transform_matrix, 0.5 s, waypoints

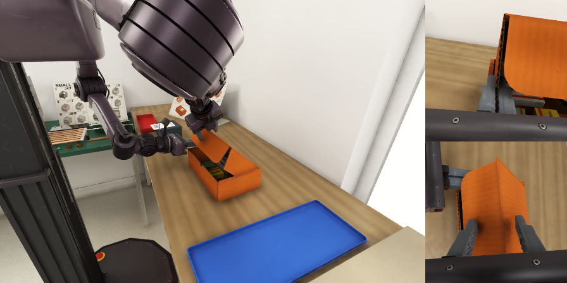R 416 -41 181, 33 48 -81, 92 4 40, 53. L 416 50 104, 98 8 -17, 8 -100 3, 2. Base. Camera 157 -657 465, 37 82 -43, 91 -41 1
right matrix: -0.227 0.915 0.332 0.416 0.877 0.044 0.478 -0.041 0.423 0.400 -0.813 0.181; gripper: 0.053
left matrix: 0.168 0.085 0.982 0.416 0.046 -0.996 0.078 0.050 0.985 0.032 -0.171 0.104; gripper: 0.002
base: 0.000 0.000 0.000

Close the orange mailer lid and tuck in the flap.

right matrix: -0.226 0.912 0.341 0.431 0.880 0.041 0.474 -0.041 0.419 0.407 -0.812 0.173; gripper: 0.027
left matrix: 0.173 0.086 0.981 0.416 0.049 -0.996 0.079 0.050 0.984 0.035 -0.176 0.103; gripper: 0.000
